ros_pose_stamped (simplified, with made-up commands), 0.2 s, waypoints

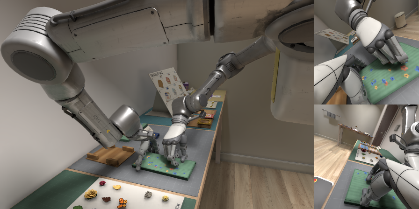R 407 -36 19, -24 15 -96, 9 99 14, 12, tips 16 31 122, 18 71 124, 7 47 80, -11 44 71. L 528 -7 13, 1 -2 -100, -16 99 -2, 104, tips 8 17 130, 25 -116 133, 7 -116 134, -11 -117 129. Camera 97 542 426, 55 -79 -27, -83 -56 -4
right_pose: {position: {x: 0.4071, y: -0.0359, z: 0.0186}, orientation: {x: -0.034, y: -0.989, z: -0.074, w: 0.126}}
right_gripper: {position: 0.0119}
right_thumb: {thumb_x: 0.0164, thumb_y: 0.0308, thumb_z: 0.1223}
right_index: {index_x: 0.0177, index_y: 0.0709, index_z: 0.1239}
right_middle: {middle_x: 0.0070, middle_y: 0.0468, middle_z: 0.0802}
right_ring: {ring_x: -0.0109, ring_y: 0.0438, ring_z: 0.0714}
left_pose: {position: {x: 0.5282, y: -0.0069, z: 0.0132}, orientation: {x: -0.082, y: 0.997, z: -0.008, w: 0.003}}
left_gripper: {position: 0.1037}
left_thumb: {thumb_x: 0.0080, thumb_y: 0.0169, thumb_z: 0.1296}
left_index: {index_x: 0.0246, index_y: -0.1161, index_z: 0.1331}
left_middle: {middle_x: 0.0068, middle_y: -0.1160, middle_z: 0.1339}
left_ring: {ring_x: -0.0112, ring_y: -0.1166, ring_z: 0.1293}

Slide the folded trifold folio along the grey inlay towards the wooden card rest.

right_pose: {position: {x: 0.4070, y: -0.0357, z: 0.0182}, orientation: {x: -0.034, y: -0.989, z: -0.074, w: 0.127}}
right_gripper: {position: 0.0123}
right_thumb: {thumb_x: 0.0163, thumb_y: 0.0303, thumb_z: 0.1223}
right_index: {index_x: 0.0176, index_y: 0.0705, index_z: 0.1234}
right_middle: {middle_x: 0.0070, middle_y: 0.0468, middle_z: 0.0803}
right_ring: {ring_x: -0.0109, ring_y: 0.0436, ring_z: 0.0717}
left_pose: {position: {x: 0.5282, y: -0.0073, z: 0.0146}, orientation: {x: -0.082, y: 0.997, z: -0.008, w: 0.003}}
left_thumb: {thumb_x: 0.0089, thumb_y: 0.0115, thumb_z: 0.1323}
left_index: {index_x: 0.0247, index_y: -0.1137, index_z: 0.1342}
left_middle: {middle_x: 0.0068, middle_y: -0.1135, middle_z: 0.1349}
left_ring: {ring_x: -0.0112, ring_y: -0.1144, ring_z: 0.1309}
